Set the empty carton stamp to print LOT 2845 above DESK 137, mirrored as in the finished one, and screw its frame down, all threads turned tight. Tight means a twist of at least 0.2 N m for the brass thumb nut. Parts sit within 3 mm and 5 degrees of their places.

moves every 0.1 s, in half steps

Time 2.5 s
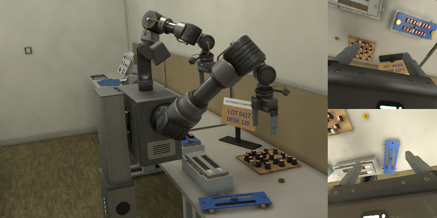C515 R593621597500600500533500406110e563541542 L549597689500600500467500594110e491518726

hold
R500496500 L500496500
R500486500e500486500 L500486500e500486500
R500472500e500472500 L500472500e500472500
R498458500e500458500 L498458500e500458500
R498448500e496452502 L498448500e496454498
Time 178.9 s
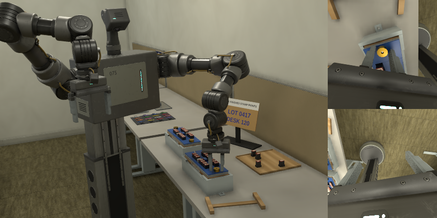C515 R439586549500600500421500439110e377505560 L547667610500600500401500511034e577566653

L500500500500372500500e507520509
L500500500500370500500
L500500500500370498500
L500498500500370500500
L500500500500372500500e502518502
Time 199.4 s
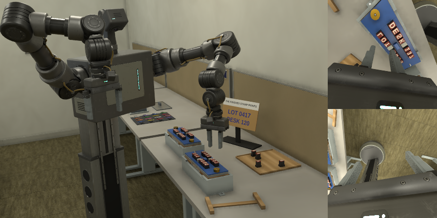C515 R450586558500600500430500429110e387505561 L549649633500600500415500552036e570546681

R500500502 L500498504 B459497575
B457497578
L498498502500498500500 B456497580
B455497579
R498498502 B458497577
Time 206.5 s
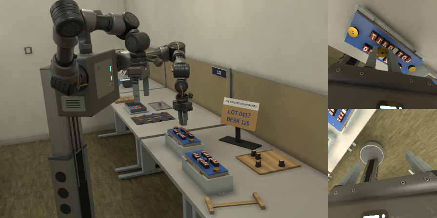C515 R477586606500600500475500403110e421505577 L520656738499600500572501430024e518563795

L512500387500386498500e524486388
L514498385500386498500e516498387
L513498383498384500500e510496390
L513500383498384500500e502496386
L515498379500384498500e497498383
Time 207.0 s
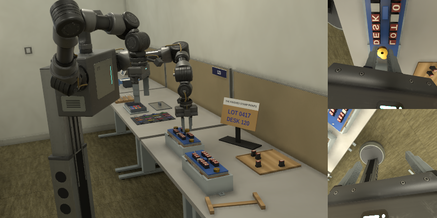C515 R477586606500600500475500403110e421505577 L524656709500600500598500519024e522561767

L514500373500384500500e488508374
L516498369500386500500e480512373
L516500371500396498500e475520381
L513502377500406498500e465526380
L512500391498422498500
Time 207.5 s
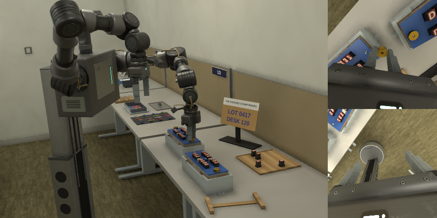C515 R477586606500600500475500403110e421505577 L528656678500600501548500588024e516565736

L509504413498442500500
L509510437498460500500
L507512458500474500500
L504508480500486498500
hold
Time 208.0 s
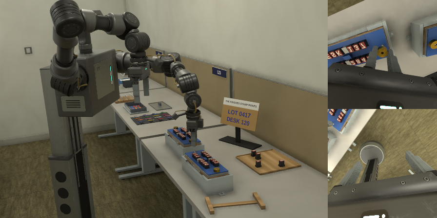C515 R477586606500600500475500403110e421505577 L529658666500600500522500597024e509570720

hold
hold
hold
L500514500
L502528500
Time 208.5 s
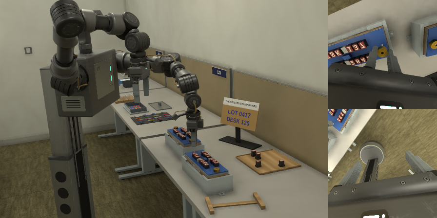C515 R477586606500600500475500403110e421505577 L529660666500600500523500597024e509571720

L500534500
L500526500
L500518500500504500500
L500512500500508500500
L498510500500518500500
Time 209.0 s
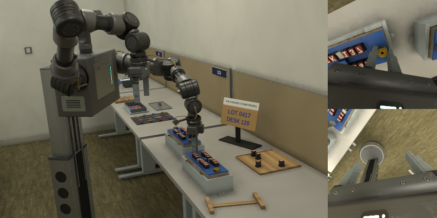C515 R477586606500600500475500403110e421505577 L529665666500600500526500597024e508575719

L498508500500530500500
L500510500500548500500
L500506500498568500500
L500504500498594500500e500476500
L500504500500616500500
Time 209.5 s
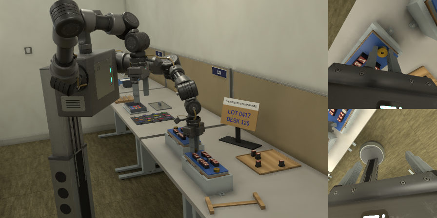C515 R477585606500600500475500403110e421505577 L529667666500600500573500568024e508573718

L500504500500628500500
L500504500500632500500e498492498
L500504500500630500500e500500498
L500504500500632500500e502506498
L500504500500630500500e498500496
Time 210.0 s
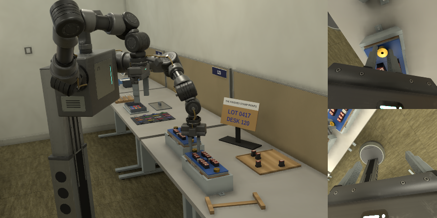C515 R477586606500600500475500403110e421505577 L529667666500600500594500465024e508569717

L500504500500628500500e500502496
L500504500500630500500e498502498
L500502500500632500500e500502498
L500502500500632500500e500504498
L500502500500632500500e500504500
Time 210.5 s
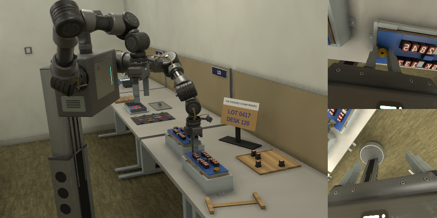C515 R477586606500600500475500403110e421505577 L529667666500600500511500401024e507569717

Re500500500 L500502500500632500500e502502502
L500502502498630500500e504502504
L500502502500632500500e500500500
L500502502500630500500e500502500
L500502502500630500500e500500500
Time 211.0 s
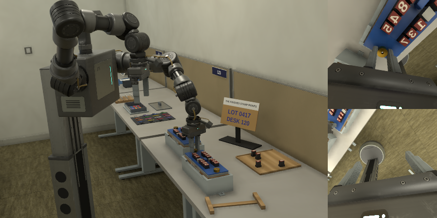C515 R477586606500600500475500403110e421506577 L529667666500600500417500445024e507570717

L500502502500630500500e500498500
L500502502500632500500e500504502
L500502502500630500500e502506502
L500502502500632500500e502500500
L500502502500632500500e500498500
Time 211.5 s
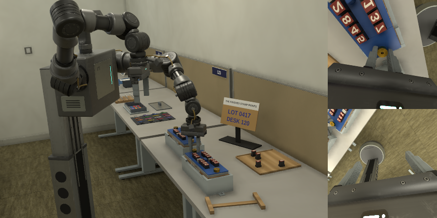C515 R477586606500600500475500403110e421505577 L529667666500600500413500550024e507570717

L500502502500632500500
L500502502500622500500
L500502502500582500500
L502502502500536500500
hold
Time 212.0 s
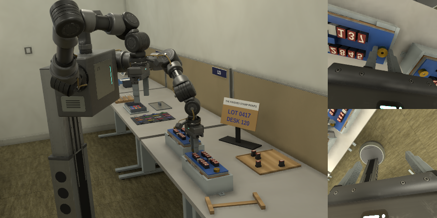C515 R477586606500600500475500403110e421505577 L529667666500600500466500594024e507566716

hold
L502502502500498500510
hold
hold
L500500500
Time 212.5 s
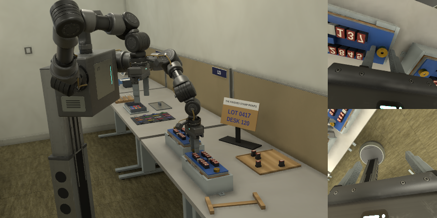C515 R477586606500600500475500403110e421505577 L529667666500600500466500594034e507566716

L500498500500492500500
L498498500500452500500
L498498500500406500500
L498498498500376500500
L500498500500372500500
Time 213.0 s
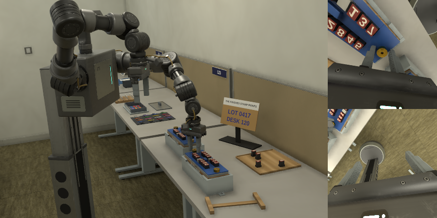C515 R477586606500600500475500403110e421505577 L529667666500600500417500556034e507570717

L500500500500370500500
L500500500500372500500
L500500500500372500500
L500500500500372500500e499514506
L500500502500372500500e502502500
